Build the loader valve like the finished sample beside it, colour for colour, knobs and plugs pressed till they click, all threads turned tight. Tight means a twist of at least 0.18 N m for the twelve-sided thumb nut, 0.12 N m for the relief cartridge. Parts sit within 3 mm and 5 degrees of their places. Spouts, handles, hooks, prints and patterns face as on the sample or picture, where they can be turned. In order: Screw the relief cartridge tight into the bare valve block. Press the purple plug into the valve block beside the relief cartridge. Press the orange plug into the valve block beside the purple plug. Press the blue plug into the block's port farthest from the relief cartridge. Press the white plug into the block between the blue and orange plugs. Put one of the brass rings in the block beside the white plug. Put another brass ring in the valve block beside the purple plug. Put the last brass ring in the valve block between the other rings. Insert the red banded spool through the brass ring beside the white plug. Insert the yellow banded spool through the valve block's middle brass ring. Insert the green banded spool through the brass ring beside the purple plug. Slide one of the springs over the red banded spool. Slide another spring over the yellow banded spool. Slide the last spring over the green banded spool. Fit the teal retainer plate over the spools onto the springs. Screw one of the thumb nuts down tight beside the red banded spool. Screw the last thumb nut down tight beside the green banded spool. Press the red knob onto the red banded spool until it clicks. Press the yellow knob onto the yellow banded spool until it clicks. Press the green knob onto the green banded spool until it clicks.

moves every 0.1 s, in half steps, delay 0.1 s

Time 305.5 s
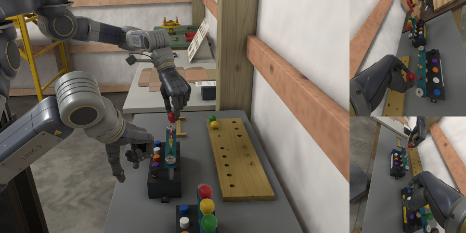C526 R471595389500600500547500588021t515522624i515572625m506543574r490540566l479539560e400588355 L493602469500600500450500587013t516473624i515435625m507456563r489457556l478458551e452561564

L494516496
L498506502
hold
hold
hold
hold
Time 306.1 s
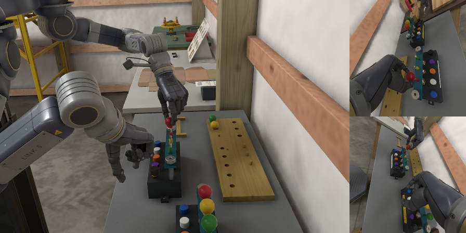C526 R471595389500600500547500588021t515522624i515572625m506543574r490540566l479539560e400588355 L491605468500600500450500587013t516473624i515435625m507456563r489457556l478458551e452563563

hold
L498502502t503466486i506532486
L498506502t503464484i506534484
L498508502
L498510502i506534483
L498510502
